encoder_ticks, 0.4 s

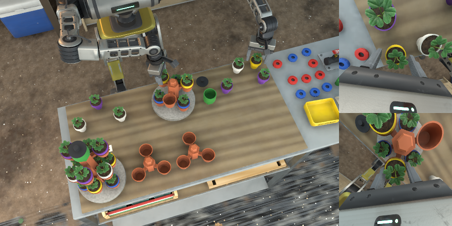R joints 108 6 -100 95 -76 73 28, 384 76 161, 6 12 -99, 86 -50 -1, 53. L joints 80 93 -90 90 -85 74 -34, 361 540 64, 12 -7 -99, -50 -87 0, 72. Torso joints 365. Base. Camera 1114 -66 1325, -43 10 -90, 27 96 -3
3281,2113,909,3132,1187,2883,2361,53,2960,3106,1029,3073,1082,2892,1662,72,365,0,0,2048

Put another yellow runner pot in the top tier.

3278,2113,907,3135,1183,2880,2360,66,2957,3104,1027,3072,1082,2886,1662,49,365,0,0,2048
